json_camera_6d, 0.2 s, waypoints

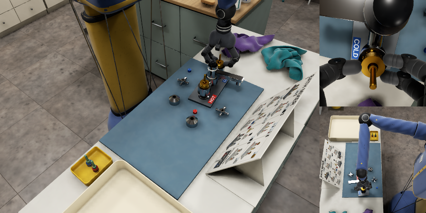R 272 -194 1216, 7 66 74, -89 -29 35, 30, tips 0 -29 159, 15 25 159, -15 23 159. Camera 885, -7 -67 -74
{"arm": {"position": [0.272, -0.194, 1.216], "rotation": [-0.452, 0.687, -0.568, -0.889, -0.294, 0.352], "gripper": 0.030, "thumb": [0.000, -0.029, 0.159], "index": [0.015, 0.025, 0.159], "middle": [-0.015, 0.023, 0.159]}}

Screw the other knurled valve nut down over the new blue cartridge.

{"arm": {"position": [0.270, -0.193, 1.216], "rotation": [-0.780, 0.504, -0.371, -0.621, -0.552, 0.557], "gripper": 0.015, "thumb": [0.000, -0.023, 0.156], "index": [0.015, 0.021, 0.158], "middle": [-0.015, 0.022, 0.158]}}
